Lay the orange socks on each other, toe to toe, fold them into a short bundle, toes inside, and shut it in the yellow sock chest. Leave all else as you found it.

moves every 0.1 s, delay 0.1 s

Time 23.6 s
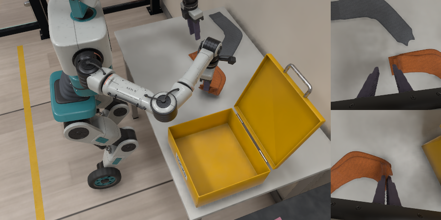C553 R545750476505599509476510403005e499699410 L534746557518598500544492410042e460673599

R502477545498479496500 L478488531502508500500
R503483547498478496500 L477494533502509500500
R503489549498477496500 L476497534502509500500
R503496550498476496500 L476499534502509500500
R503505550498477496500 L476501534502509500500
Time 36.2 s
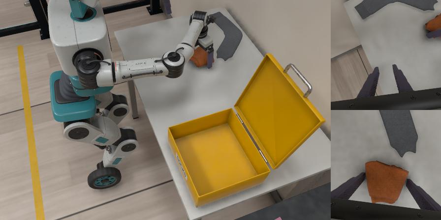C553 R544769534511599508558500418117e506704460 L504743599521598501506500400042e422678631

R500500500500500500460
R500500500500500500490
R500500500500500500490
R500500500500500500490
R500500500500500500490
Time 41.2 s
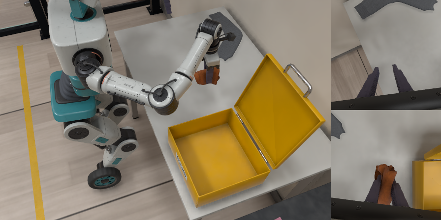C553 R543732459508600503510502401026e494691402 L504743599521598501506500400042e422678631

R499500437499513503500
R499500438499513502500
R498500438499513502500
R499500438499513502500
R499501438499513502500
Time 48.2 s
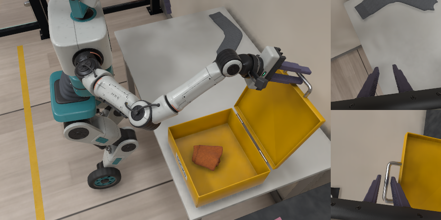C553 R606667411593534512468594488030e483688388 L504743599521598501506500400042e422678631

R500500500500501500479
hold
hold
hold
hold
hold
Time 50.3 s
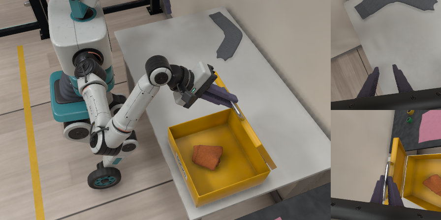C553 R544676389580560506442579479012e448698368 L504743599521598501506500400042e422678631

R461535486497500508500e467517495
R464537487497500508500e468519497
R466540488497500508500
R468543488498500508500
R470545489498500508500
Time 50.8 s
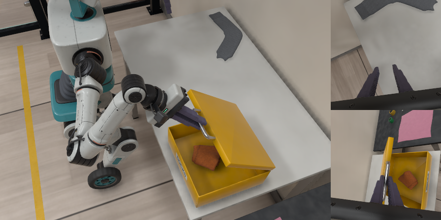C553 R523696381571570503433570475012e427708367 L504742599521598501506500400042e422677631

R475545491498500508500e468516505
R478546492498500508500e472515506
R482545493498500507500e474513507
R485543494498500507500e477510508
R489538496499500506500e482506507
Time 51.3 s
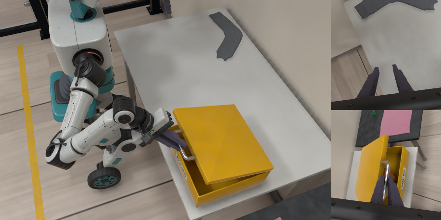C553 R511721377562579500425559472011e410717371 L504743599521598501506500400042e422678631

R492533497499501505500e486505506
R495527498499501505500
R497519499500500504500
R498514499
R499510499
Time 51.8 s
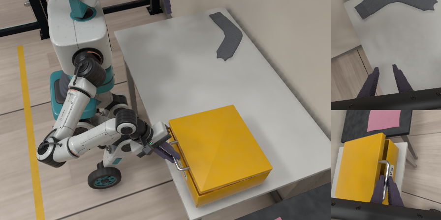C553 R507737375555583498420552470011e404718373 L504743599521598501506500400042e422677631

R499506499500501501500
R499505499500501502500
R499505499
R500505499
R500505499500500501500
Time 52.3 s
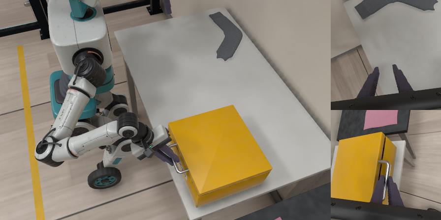C553 R507741375554584497419551470012e403718374 L504743599521598501506500400042e422677631

R499506499
R499505499500501501500
R500504500500501502500
R500503500
hold
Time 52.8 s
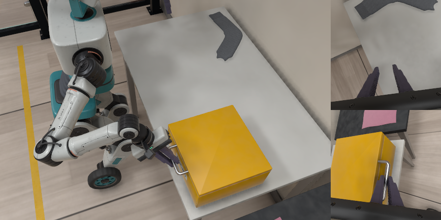C553 R507743375553585497419550470012e403717374 L504742599521598501506500400042e422677631

hold
R500500500500500500500
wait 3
R500501500500500500516
R500502500
R499503500501501501500
hold
R500501500500500500500
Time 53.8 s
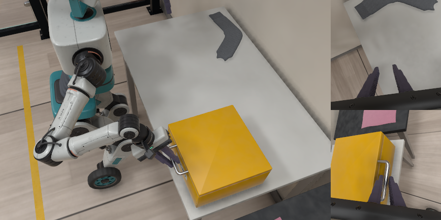C553 R507744375552585497418549471028e403717374 L504743599521598501506500400042e422677631

hold
R500499500
hold
R500499500
R499499500
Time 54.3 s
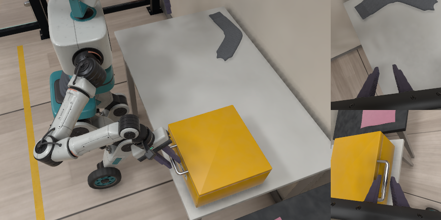C553 R507743375553585497418549470028e403717374 L504743599521598501506500400042e422677631

R499498500
R498497500
R495493500
R490485501
R484474501e497501501
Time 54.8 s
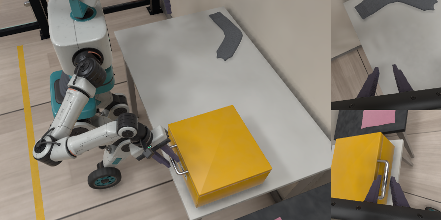C553 R504739375553585497418550470028e402717374 L504743599521598501506500400042e422677631

R478465501e500499500
R476461502e502496498
R479465502e502493497
R485474501e498489498
R492488500
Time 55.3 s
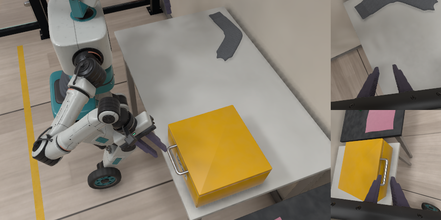C553 R493721376553585497418550470028e402714373 L504742599521598501506500400042e422677631

hold
R500500500
hold
hold
hold
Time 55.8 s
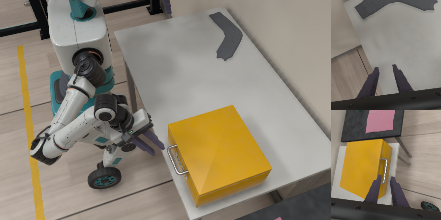C553 R492720376553585497418549470028e401714373 L504743599521598501506500400042e422677631

hold
hold
hold
hold
hold
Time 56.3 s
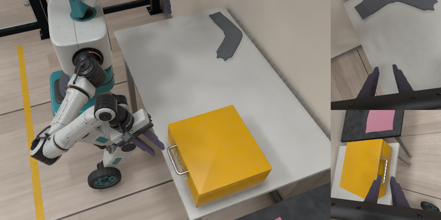C553 R492720376553585497418549470028e401714373 L504743599521598501506500400042e422677631

done
